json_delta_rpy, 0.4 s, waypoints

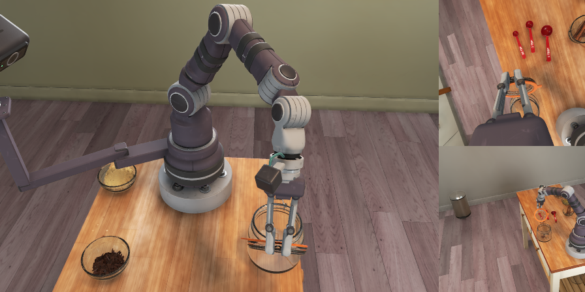R 340 24 190, 39 -22 -90, -50 -87 0, 10. Camera 637 -172 647, -73 27 -62, 35 94 -2

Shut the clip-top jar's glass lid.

{"arm": {"position": {"x": -43.6, "y": 26.6, "z": 23.4}, "rotation": {"roll": -4.1, "pitch": -6.4, "yaw": 0.3}, "grip": 0.10}}
